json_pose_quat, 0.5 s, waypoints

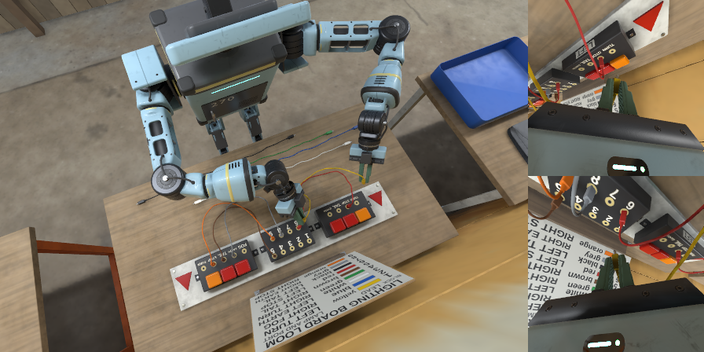R 615 33 1031, 66 19 -73, -59 72 -35, 11. L 575 307 1029, 66 -22 -72, 62 70 35, 11. Base. Camera 689 -137 1885, -30 13 -95, 40 91 0
{"right": {"position": [0.615, 0.033, 1.031], "rotation": [0.367, -0.370, 0.852, -0.049], "gripper": 0.011}, "left": {"position": [0.575, 0.307, 1.029], "rotation": [0.374, 0.382, 0.844, 0.037], "gripper": 0.011}, "base": [0.000, 0.000, 0.000]}

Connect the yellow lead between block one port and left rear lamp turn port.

{"right": {"position": [0.675, 0.043, 0.990], "rotation": [0.348, -0.254, 0.900, 0.068], "gripper": 0.000}, "left": {"position": [0.621, 0.294, 0.989], "rotation": [0.351, 0.266, 0.895, -0.078], "gripper": 0.000}}
